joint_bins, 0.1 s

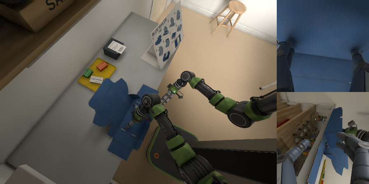R joints 29 -14 88 38 -78 -117, 386 -166 817, 30 92 -24, -10 28 95, 60, tips 0 -40 146, 12 38 146, -12 38 146. L joints -36 14 74 -39 -102 -47, 518 18 818, 30 0 -96, -8 100 -3, 126, tips 0 75 145, 12 -74 147, -12 -74 147. Torso joints 696. Base. Camera 470 178 1617, 10 -38 -92, -89 -45 9

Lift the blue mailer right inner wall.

135 140 100 135 131 118 123 128 128 128 128 128 128 128 128 128 128 128 128 128 128 128 236 128 128 128 128 128 128 128 128 128 128 128 128 128
